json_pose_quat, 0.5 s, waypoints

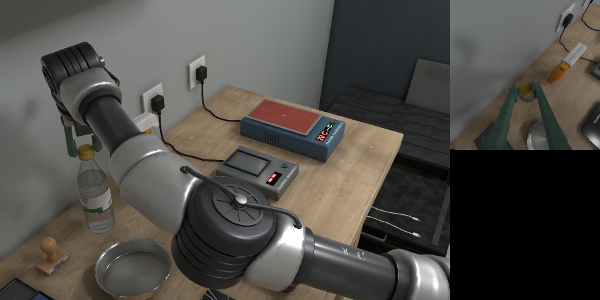R 65 -745 1104, -30 -42 -86, -82 58 1, 30. Camera 559 -127 1623, -70 -41 -58, -51 86 1
{"arm": {"position": [0.065, -0.745, 1.104], "rotation": [0.239, 0.444, -0.855, 0.120], "gripper": 0.030}}

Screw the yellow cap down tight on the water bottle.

{"arm": {"position": [0.066, -0.746, 1.100], "rotation": [0.250, 0.324, -0.909, 0.082], "gripper": 0.000}}
